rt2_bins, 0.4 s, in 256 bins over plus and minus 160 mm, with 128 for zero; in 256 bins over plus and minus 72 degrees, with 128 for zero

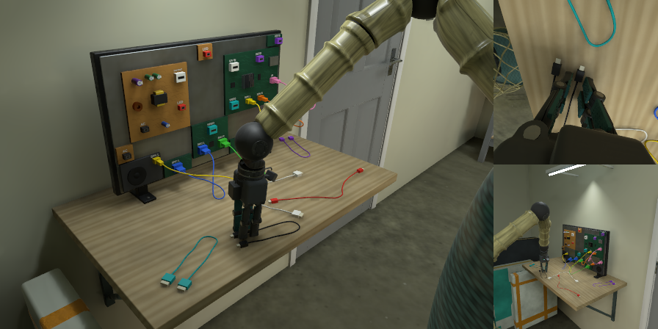R 635 106 22, 2 7 -100, 98 -21 1, 22. Camera 14 575 589, 71 -54 -45, -60 -80 1

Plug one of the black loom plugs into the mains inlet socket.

0 128 128 126 128 128 128 255
